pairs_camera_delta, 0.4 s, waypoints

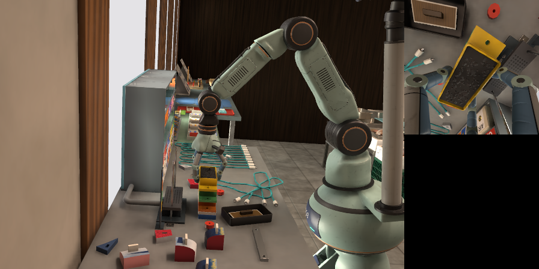R 7 138 1311, -6 97 24, -100 -6 -2, 72, tips 0 -47 146, 35 22 146, -36 22 146. Base. Camera 577, 7 -97 -25

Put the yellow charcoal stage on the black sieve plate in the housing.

position x=+1 y=-13 z=-3 grip=-15 thumb thumb_x=+0 thumb_y=+13 thumb_z=-2 index index_x=-6 index_y=-9 index_z=-1 middle middle_x=+7 middle_y=-8 middle_z=-2 | base forward=+0 left=+0 turn_left=+0.0
